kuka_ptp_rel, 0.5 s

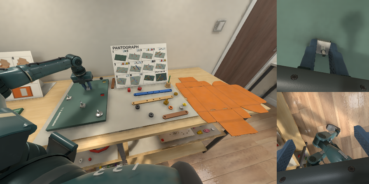R joints 86 109 -74 131 -81 98 -100, 248 -431 112, 0 0 -100, -84 -55 0, 110. L joints 99 80 -104 80 86 -77 37, 452 572 42, 15 10 -98, 58 -81 0, 23. Torso joints 308. Base. Camera 108 34 427, 72 31 -63, 40 -92 0

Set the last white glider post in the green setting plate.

L: PTP_REL {A1 -0.04, A2 -0.02, A3 -0.01, A4 -0.03, A5 0.01, A6 0.06, A7 0.00}
L: GRIP(34.2)
